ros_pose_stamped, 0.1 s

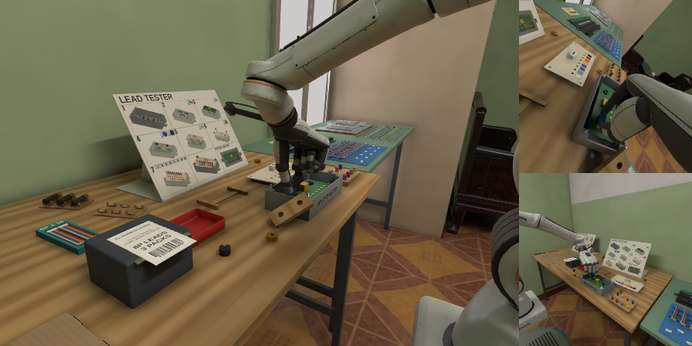R 500 -189 54, -2 -7 -100, -13 -99 7, 5, tips 18 45 176, 23 80 177, 10 64 89, -15 61 80, -31 59 72. Base. Camera 206 471 317, 49 -82 -31, -85 -52 2
pose: {position: {x: 0.5001, y: -0.1893, z: 0.0537}, orientation: {x: 0.997, y: -0.065, z: -0.006, w: 0.035}}
gripper: {position: 0.0053}
thumb: {thumb_x: 0.0183, thumb_y: 0.0451, thumb_z: 0.1756}
index: {index_x: 0.0232, index_y: 0.0796, index_z: 0.1772}
middle: {middle_x: 0.0095, middle_y: 0.0638, middle_z: 0.0893}
ring: {ring_x: -0.0145, ring_y: 0.0611, ring_z: 0.0796}
little: {little_x: -0.0315, little_y: 0.0593, little_z: 0.0723}
base: {forward: 0.0000, left: 0.0000, turn_left: 0.000}

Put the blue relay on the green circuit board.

pose: {position: {x: 0.4977, y: -0.1889, z: 0.0412}, orientation: {x: 0.997, y: -0.065, z: -0.010, w: 0.034}}
gripper: {position: 0.0000}
thumb: {thumb_x: 0.0263, thumb_y: 0.0872, thumb_z: 0.1576}
index: {index_x: 0.0310, index_y: 0.0401, index_z: 0.1568}
middle: {middle_x: 0.0095, middle_y: 0.0638, middle_z: 0.0892}
ring: {ring_x: -0.0143, ring_y: 0.0609, ring_z: 0.0798}
little: {little_x: -0.0309, little_y: 0.0593, little_z: 0.0723}
base: {forward: 0.0001, left: 0.0000, turn_left: 0.000}
